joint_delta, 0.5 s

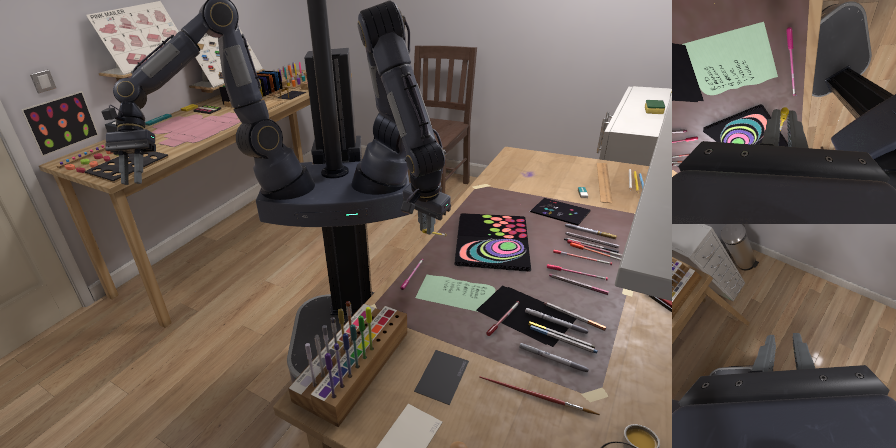R joints 46 -13 -12 113 27 47 -79, 313 -480 347, 60 2 -80, 3 -100 0, 24. L joints -41 37 -60 125 10 43 -60, 302 261 155, -24 4 -97, -62 -78 12, 10. Torso joints 539. Base. Camera 1366 161 820, -85 -11 -51, -7 99 -10

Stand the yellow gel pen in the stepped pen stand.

L560348566447552513383491 B500500500
